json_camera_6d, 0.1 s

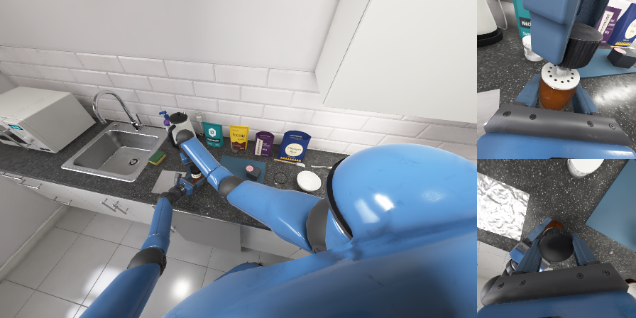R -233 49 864, -1 63 78, 90 -34 28, 58. L -233 107 926, 50 -39 77, 85 41 -34, 60. Base. Head -29 50. Camera 826, 0 -64 -77
{"right": {"position": [-0.233, 0.049, 0.864], "rotation": [-0.437, -0.702, 0.562, 0.899, -0.336, 0.280], "gripper": 0.058}, "left": {"position": [-0.233, 0.107, 0.926], "rotation": [0.180, -0.824, -0.537, 0.849, 0.406, -0.339], "gripper": 0.060}, "base": [0.000, 0.000, 0.000], "head": [-0.500, 0.872]}

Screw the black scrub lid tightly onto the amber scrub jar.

{"right": {"position": [-0.236, 0.058, 0.861], "rotation": [-0.459, -0.681, 0.571, 0.889, -0.354, 0.292], "gripper": 0.048}, "left": {"position": [-0.233, 0.107, 0.927], "rotation": [0.180, -0.826, -0.534, 0.849, 0.404, -0.340], "gripper": 0.050}, "base": [0.000, 0.000, 0.000], "head": [-0.499, 0.872]}
